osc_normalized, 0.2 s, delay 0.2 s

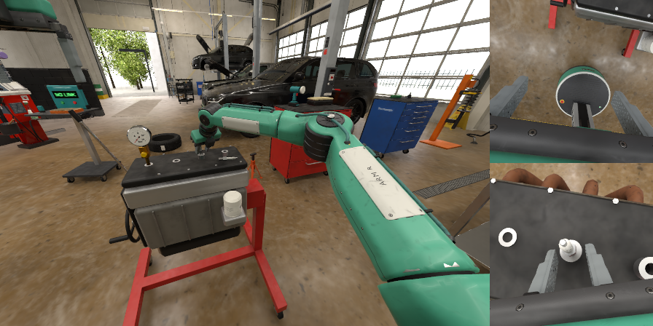R 839 -62 45, 53 21 -82, 37 -93 0, 37. L 614 235 336, 0 0 -100, 0 -100 0, 110. Camera 142 -29 336, 84 -28 -47, -32 -95 0

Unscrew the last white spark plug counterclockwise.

[0.018, 0.016, -0.015, -0.002, 0.001, -0.599, 0.34, 0.001, 0.002, -0.001, 0.000, 0.000, 0.000, -1.00]
